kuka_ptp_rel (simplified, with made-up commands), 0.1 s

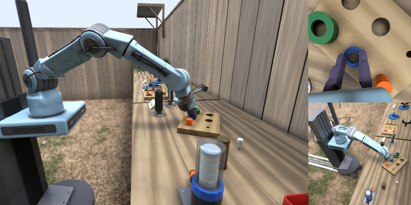R joints 34 62 29 67 -13 36 124, 765 -183 49, 48 22 -85, 42 -91 1, 26. Torso joints 508. Camera 508 -841 304, 11 95 -28, 99 -12 -1

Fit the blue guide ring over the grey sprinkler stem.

PTP_REL {A1 -0.01, A2 -1.13, A3 -0.11, A4 0.13, A5 0.16, A6 1.05, A7 -0.14}
GRIP(16.3)
